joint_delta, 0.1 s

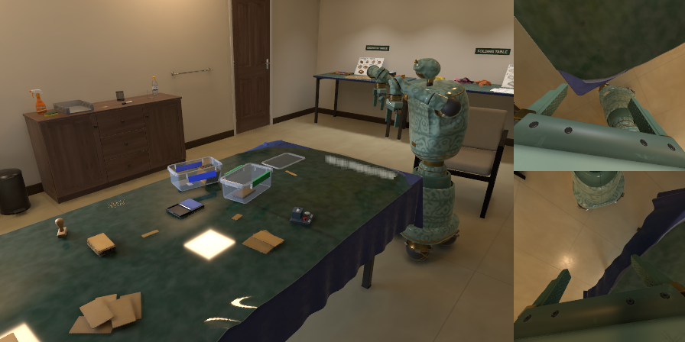R joints 134 27 -92 112 -96 111 -131, 406 -73 302, 0 0 -100, 0 100 0, 110. L joints 127 62 -90 103 158 -138 96, 480 335 301, 0 0 -100, 0 -100 0, 110. Torso joints 218. Base. Camera 1316 2215 800, -4 -93 -38, -100 5 -1

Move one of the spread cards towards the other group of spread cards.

B488541476
